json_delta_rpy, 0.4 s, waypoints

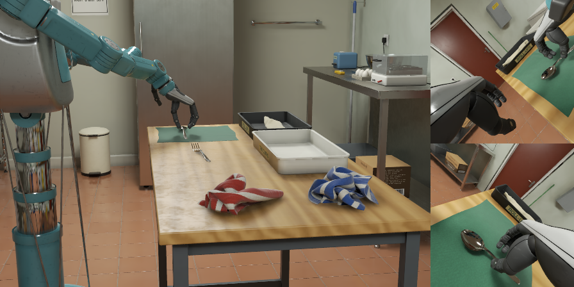R 533 81 36, 0 0 -100, 100 -2 0, 24, tips 15 27 125, 21 67 126, 4 66 126. L 482 305 92, 17 -2 -98, -98 14 -17, 40, tips 15 -19 125, 21 -74 125, 4 -74 125. Base. Camera 366 -2121 437, 12 97 -21, 99 -13 -1

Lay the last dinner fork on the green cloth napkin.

{"right": {"position": {"x": 13.5, "y": -156.0, "z": 35.5}, "rotation": {"roll": 0.2, "pitch": 0.0, "yaw": 4.1}, "grip": 0.27, "thumb": {"thumb_x": 0.1, "thumb_y": -1.2, "thumb_z": 0.0}, "index": {"index_x": 0.0, "index_y": 0.5, "index_z": 0.0}, "middle": {"middle_x": 0.5, "middle_y": 0.5, "middle_z": 0.0}}, "left": {"position": {"x": 0.2, "y": -1.0, "z": 0.3}, "rotation": {"roll": 0.1, "pitch": 0.0, "yaw": 0.0}, "thumb": {"thumb_x": 0.0, "thumb_y": 0.4, "thumb_z": -0.3}, "index": {"index_x": 0.0, "index_y": -0.2, "index_z": 0.0}, "middle": {"middle_x": 0.0, "middle_y": 0.6, "middle_z": -0.3}}}
